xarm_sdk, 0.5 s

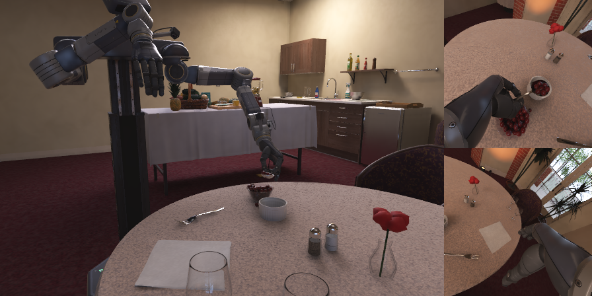R 593 12 397, 0 0 -100, 100 0 0, 96, tips 15 -12 123, 21 106 124, 4 106 125, -13 107 122, -28 104 102. L 551 394 102, 34 -61 -72, -68 -69 26, 0, tips 21 -49 120, 21 -57 123, 8 -33 95, -11 -44 110, -28 -83 109. Camera 1445 -150 409, -90 38 -20, 39 92 -1
right.set_servo_cartesian([592.6, 12.1, 397.3, -179.9, 0.1, 90.0])
right.set_gripper_position(850)
right.move_thumb(14.9, -12.0, 123.1)
right.move_index(21.1, 105.6, 124.2)
right.move_middle(3.9, 106.3, 125.3)
right.move_ring(-12.6, 106.7, 121.6)
right.move_little(-28.2, 104.4, 102.2)
left.set_servo_cartesian([550.8, 393.6, 102.2, 160.2, -40.3, -31.4])
left.set_gripper_position(0)
left.move_thumb(20.9, -49.4, 120.2)
left.move_index(21.4, -56.8, 123.0)
left.move_middle(8.2, -33.1, 95.5)
left.move_ring(-11.1, -43.9, 109.6)
left.move_little(-27.6, -83.2, 109.1)

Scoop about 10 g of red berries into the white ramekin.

right.set_servo_cartesian([592.3, 12.1, 397.5, -179.9, 0.1, 90.0])
left.set_servo_cartesian([609.5, 381.4, 93.0, 162.2, -37.0, -36.1])
left.move_thumb(19.3, -58.3, 116.0)
left.move_index(20.2, -42.1, 116.1)
left.move_middle(5.6, -42.8, 106.3)
left.move_ring(-10.4, -36.3, 104.2)
left.move_little(-27.4, -83.2, 109.1)
